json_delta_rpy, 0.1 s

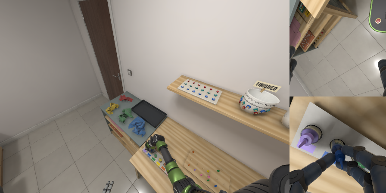R 481 -76 859, -2 -9 -100, -13 -99 9, 3, tips 0 -12 145, 12 14 147, -12 3 145. L 167 212 1011, 48 -5 -88, -87 8 -48, 126, tips 0 75 145, 12 -74 147, -12 -74 147. Base. Camera 117 -3 1845, 76 -3 -65, -4 -100 0

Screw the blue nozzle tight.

{"right": {"position": {"x": -0.4, "y": -0.3, "z": 0.5}, "rotation": {"roll": 0.0, "pitch": -0.1, "yaw": 0.5}, "grip": 0.07, "thumb": {"thumb_x": 0.0, "thumb_y": -1.7, "thumb_z": 0.1}, "index": {"index_x": 0.0, "index_y": 1.6, "index_z": 0.3}, "middle": {"middle_x": 0.0, "middle_y": 2.0, "middle_z": 0.0}}}
